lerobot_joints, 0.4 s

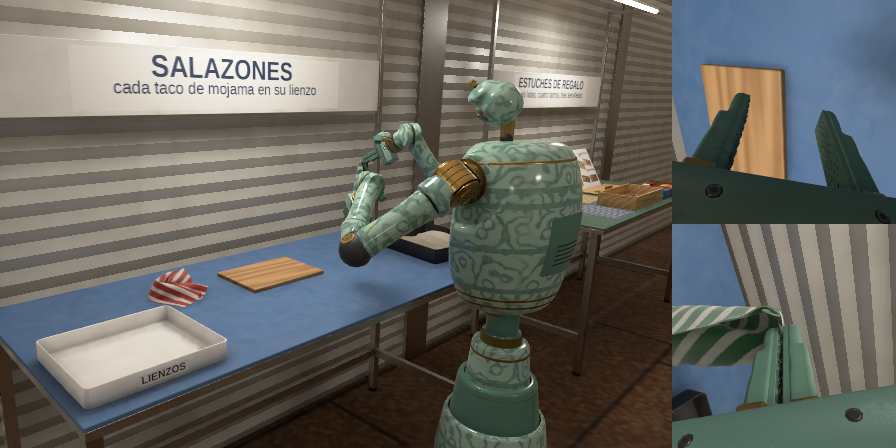R joints 64 -4 -27 94 145 112 81, 637 -44 383, 86 12 -50, 50 0 86, 2. L joints 39 44 -34 129 80 -115 -16, 468 208 184, 55 -14 -82, -79 24 -57, 52. Torso joints 403. Base. Camera -795 1474 643, 70 -67 -24, -69 -73 2
{"right_j1.pos": 63.6, "right_j2.pos": -4.5, "right_j3.pos": -27.5, "right_j4.pos": 93.6, "right_j5.pos": 145.4, "right_j6.pos": 112.3, "right_j7.pos": 80.6, "right_grip.pos": 2, "left_j1.pos": 39.3, "left_j2.pos": 43.8, "left_j3.pos": -34.2, "left_j4.pos": 129.4, "left_j5.pos": 79.6, "left_j6.pos": -114.7, "left_j7.pos": -15.7, "left_grip.pos": 47, "t1.pos": 402.8, "forward.pos": 0.0, "left.pos": 0.0, "turn_left.pos": 0.0}

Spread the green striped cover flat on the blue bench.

{"right_j1.pos": 70.8, "right_j2.pos": -4.4, "right_j3.pos": -28.6, "right_j4.pos": 96.5, "right_j5.pos": 145.0, "right_j6.pos": 121.5, "right_j7.pos": 78.3, "right_grip.pos": 0, "left_j1.pos": 26.6, "left_j2.pos": 49.8, "left_j3.pos": -22.7, "left_j4.pos": 137.7, "left_j5.pos": 73.1, "left_j6.pos": -94.8, "left_j7.pos": -33.7, "left_grip.pos": 51, "t1.pos": 402.8, "forward.pos": 0.0, "left.pos": 0.2, "turn_left.pos": 0.0}
